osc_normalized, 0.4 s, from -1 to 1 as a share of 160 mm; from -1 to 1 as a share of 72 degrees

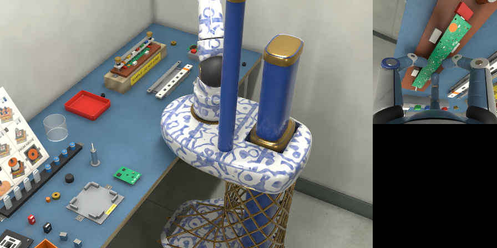R 224 -280 29, 13 -1 -99, 99 0 13, 31, tips 0 -24 132, 20 12 131, -20 12 132. Base. Camera -530 1265 1275, 37 -67 -64, -87 -48 0

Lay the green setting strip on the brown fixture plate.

[-0.001, 0.004, -0.058, -0.004, -0.002, 0.007, 0.62, 0.000, 0.000, 0.000, 0.000, 0.000, 0.000, 0.000, 0.000, 0.000, 0.000, 0.000, 0.000]
